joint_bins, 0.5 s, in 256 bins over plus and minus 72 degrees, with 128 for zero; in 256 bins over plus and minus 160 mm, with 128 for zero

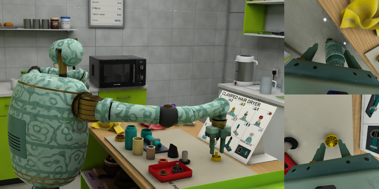R joints 94 51 -76 46 -137 113 -114, 591 -530 57, -1 -1 -100, 94 -34 0, 42. L joints 117 68 -98 134 135 -111 117, 376 270 114, 0 0 -100, 26 -96 0, 86. Torso joints 251. Base. Camera -750 -1437 647, 67 71 -21, 73 -68 3

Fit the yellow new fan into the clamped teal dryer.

128 128 128 128 128 128 128 15 128 128 128 128 128 128 128 198 128 128 128 128
